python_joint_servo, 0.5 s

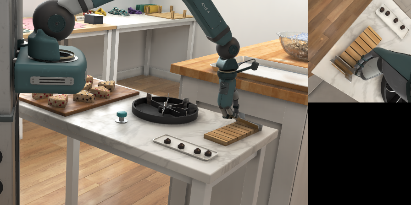R joints -8 53 85 35 150, 675 85 56, 56 38 -73, -56 -48 -68, 0, tips 16 40 123, 24 56 125, 6 54 124. Torso joints 670. Base. Camera 56 -1306 534, 22 93 -30, 98 -21 8
arm.servo_j([-0.132, 0.929, 1.487, 0.610, 2.617])
arm.gripper.move(0.000)
arm.move_thumb(0.016, 0.040, 0.123)
arm.move_index(0.024, 0.056, 0.125)
arm.move_middle(0.006, 0.054, 0.124)
torso.move(0.670)
base.move(0.000, 0.000, 0.000)

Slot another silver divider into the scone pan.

arm.servo_j([-0.129, 0.911, 1.490, 0.640, 2.614])
arm.move_thumb(0.016, 0.054, 0.118)
arm.move_index(0.022, 0.047, 0.122)
arm.move_middle(0.005, 0.048, 0.121)
